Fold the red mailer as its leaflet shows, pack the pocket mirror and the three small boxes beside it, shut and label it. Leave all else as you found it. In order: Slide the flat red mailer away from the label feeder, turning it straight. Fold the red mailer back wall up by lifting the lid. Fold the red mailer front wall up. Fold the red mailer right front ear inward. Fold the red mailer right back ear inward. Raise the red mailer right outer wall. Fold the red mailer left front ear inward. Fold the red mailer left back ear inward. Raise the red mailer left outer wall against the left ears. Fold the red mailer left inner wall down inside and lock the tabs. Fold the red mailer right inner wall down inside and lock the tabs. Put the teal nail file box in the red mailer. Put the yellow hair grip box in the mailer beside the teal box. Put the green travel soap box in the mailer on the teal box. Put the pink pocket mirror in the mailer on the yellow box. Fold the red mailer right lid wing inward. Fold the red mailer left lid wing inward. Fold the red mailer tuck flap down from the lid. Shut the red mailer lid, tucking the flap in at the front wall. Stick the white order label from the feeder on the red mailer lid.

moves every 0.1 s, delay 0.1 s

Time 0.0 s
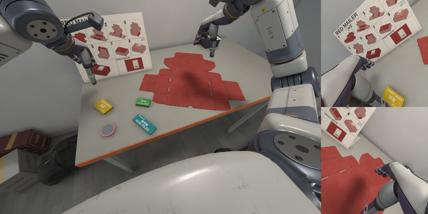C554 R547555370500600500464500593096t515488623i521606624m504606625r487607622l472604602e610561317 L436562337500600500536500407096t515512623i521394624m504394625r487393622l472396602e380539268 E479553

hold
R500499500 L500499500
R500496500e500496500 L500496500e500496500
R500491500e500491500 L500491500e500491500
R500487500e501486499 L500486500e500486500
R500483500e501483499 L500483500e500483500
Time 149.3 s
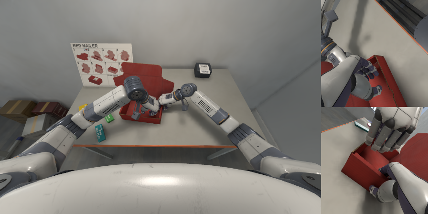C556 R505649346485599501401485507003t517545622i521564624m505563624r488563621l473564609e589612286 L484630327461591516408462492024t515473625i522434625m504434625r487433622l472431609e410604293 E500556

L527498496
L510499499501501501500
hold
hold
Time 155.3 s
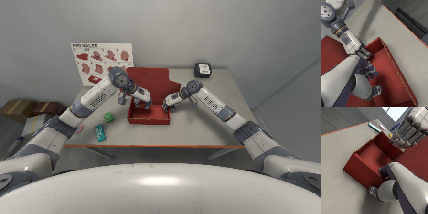C556 R516649344493600500401493492004t516544623i522564625m505563624r488562621l473564609e594609287 L474628336483598500402483489024t515472625i521434626m504433625r487433622l472431609e399601288 E500556

L496504504496495495500
hold
hold
L501501500500500500500
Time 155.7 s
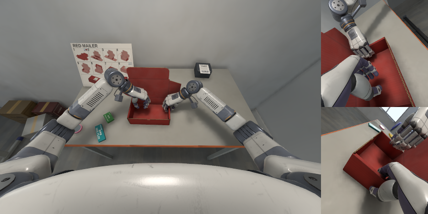C556 R516649344493600500401493492004t516544623i522564625m505563624r488562621l473564609e594609287 L473629338491599492402490482024t515472625i521434626m504433625r487433622l472431609e398602285 E500556

L500501500
R500501500t500506498i499495499m500497499r500499500
R498499499501502498500t500501500i500500501m500499500r500500501
R496498498502504497500t500498500i500502500m500502500r500502500l500502500
R495496497502506496500t500496500i501504500m500504500r500504500l500505500
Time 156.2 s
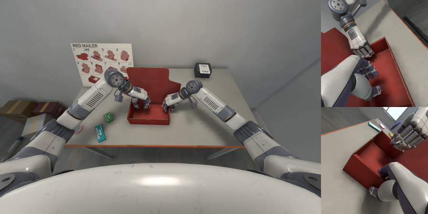C556 R516649344495600500400495494006t516543623i521565625m505563624r488562621l473564609e594608287 L472629337491599492402490482024t515472625i521434626m504433625r487433622l472431609e398602285 E500556

R494495496502506497500t500483500i500511499m500511500r500510500l500511500 L500500500
R495495497502505497500t500474500i500514500m500515501r500511500l500511500
R497497498501504498500t499481501i499508501m500509501
R498498499i499500501m500501501r500504500l499504500
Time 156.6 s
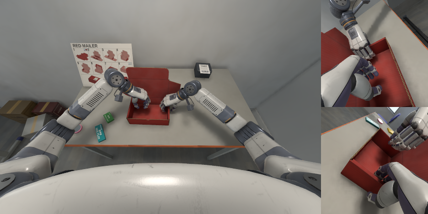C556 R514647343499600503400499501039t516523624i522577625m504576625r487573621l473575609e595609287 L473629337491599492402490482024t515472625i521434626m504433625r487433622l472431609e398602285 E500556

hold
R500500500
Rr500501500
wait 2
R500500499
R501499499
